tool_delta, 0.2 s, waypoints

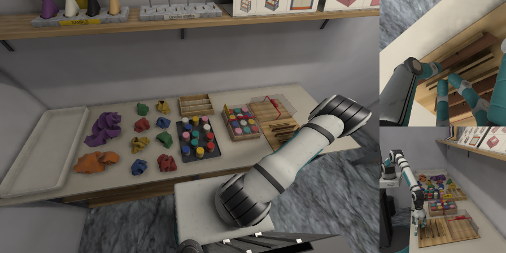R 705 784 458, 5 100 1, -18 0 98, 16, tips 0 -16 146, 113 -37 129, 10 13 147, -10 13 147, -113 -37 129. Base. Camera 854, 0 81 59, 100 0 0

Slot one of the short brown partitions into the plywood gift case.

R501500512500500500498t500501501i500500500m499499500r501499500l501500501 B500500500
